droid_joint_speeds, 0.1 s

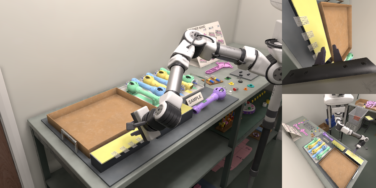R joints 9 108 -113 92 -112 98 38, 821 169 123, 52 -57 -64, 44 -46 77, 24. Torso joints 668. Base. Camera 780 923 663, 1 -89 -46, -100 -1 0

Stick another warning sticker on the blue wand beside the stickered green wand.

[-0.89, -0.22, -0.32, -0.82, -0.26, 0.29, -0.04, 0.78, 0.000, 0.000, 0.000, 0.00]
